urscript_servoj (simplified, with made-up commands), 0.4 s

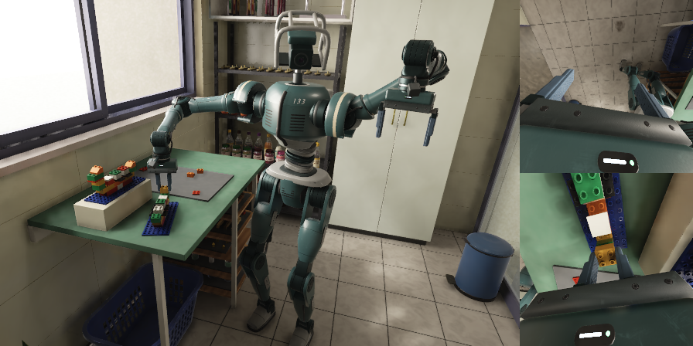R joints 66 70 -83 102 -100 77 -7, 419 -375 90, -1 1 -100, 63 -78 -1, 30. L joints 10 128 -1 93 128 -97 2, 332 479 451, 0 0 -100, 0 -100 0, 110. Torso joints 461. Base. Camera 1264 641 679, -78 -51 -37, -56 83 4
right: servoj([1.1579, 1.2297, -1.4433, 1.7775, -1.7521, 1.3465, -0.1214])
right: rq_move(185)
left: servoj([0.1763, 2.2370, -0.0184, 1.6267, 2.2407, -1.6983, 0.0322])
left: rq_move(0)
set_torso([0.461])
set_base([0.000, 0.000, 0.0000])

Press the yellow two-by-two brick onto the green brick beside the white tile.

right: servoj([1.1304, 1.2125, -1.4536, 1.7470, -1.7595, 1.3169, -0.1319])
right: rq_move(208)
left: servoj([0.1688, 2.2394, -0.0134, 1.6246, 2.2426, -1.6970, 0.0335])
